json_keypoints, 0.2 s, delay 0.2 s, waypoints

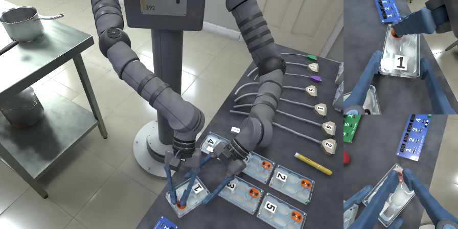R 734 117 48, 56 -2 -83, -4 -100 0, 9. L 681 175 25, 45 -61 -65, -79 -61 2, 79. Camera 1019 126 756, -66 -7 -75, -10 99 0
{"right": {"points": [666.3, 119.3, 146.9, 734.3, 131.1, 47.7, 733.3, 102.1, 47.8]}, "left": {"points": [627.3, 248.1, 103.6, 641.8, 144.7, 26.3, 720.5, 205.3, 24.0]}}

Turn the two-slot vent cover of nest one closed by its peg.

{"right": {"points": [667.2, 119.8, 142.4, 734.3, 127.0, 42.6, 733.4, 107.0, 42.6]}, "left": {"points": [627.7, 248.0, 104.0, 645.8, 147.6, 26.3, 717.0, 202.7, 23.9]}}
